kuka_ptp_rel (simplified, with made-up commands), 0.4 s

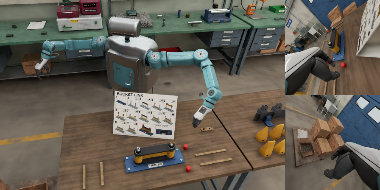R joints 63 70 -36 105 63 -82 33, 521 -423 272, 0 0 -100, 99 -14 0, 26, tips 15 19 124, 15 75 125, 6 44 74. L joints 71 120 -91 86 143 -48 -70, 242 659 169, 0 0 -100, -98 21 0, 10, tips 15 -29 124, 15 -65 125, 7 -43 74. Torso joints 309. Base. Camera 1197 863 1118, -66 -42 -62, -55 83 2

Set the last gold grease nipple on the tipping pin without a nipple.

R: PTP_REL {A1 0.14, A2 0.03, A3 0.07, A4 0.06, A5 0.08, A6 -0.15, A7 0.00}
R: GRIP(26.1)
L: PTP_REL {A1 12.12, A2 8.22, A3 -15.22, A4 -0.56, A5 -2.80, A6 5.89, A7 1.76}
SET_torso({t1 -1.0})
